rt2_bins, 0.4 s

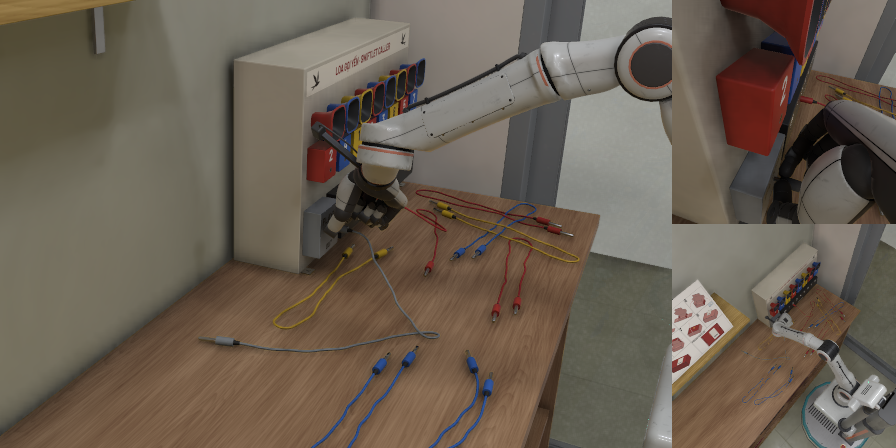R 783 -93 77, 46 1 -89, 3 -100 0, 0, tips 24 52 155, 26 78 157, 9 64 89, -14 61 79, -31 59 72. Base. Camera 173 1243 684, 39 -84 -37, -90 -43 4

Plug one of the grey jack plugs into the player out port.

0 128 128 128 128 128 128 255 123 109 139 124 145 139 128 128 128 128 128 128 128 128 128 128 128 128
